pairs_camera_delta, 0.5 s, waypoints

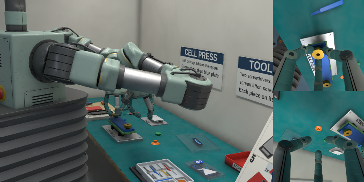R 35 81 1260, 23 84 49, -44 -36 82, 39, tips 0 -28 146, 24 13 146, -24 13 146. L -92 100 1491, -1 98 21, 76 -13 63, 23, tips 0 19 147, 18 -10 147, -17 -9 147. Base. Camera 1290, 1 -98 -22

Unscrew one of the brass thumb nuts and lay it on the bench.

R: position x=+0 y=+0 z=+0 grip=+1 thumb thumb_x=+0 thumb_y=+0 thumb_z=+0 index index_x=+0 index_y=+0 index_z=+0 middle middle_x=+0 middle_y=+0 middle_z=+0 | L: position x=-2 y=-2 z=+1 rotation rx=+1.1 ry=-67.7 rz=-15.0 grip=-15 thumb thumb_x=+0 thumb_y=-12 thumb_z=-5 index index_x=-14 index_y=+7 index_z=-7 middle middle_x=+14 middle_y=+8 middle_z=-7 | base forward=+0 left=+0 turn_left=+0.0
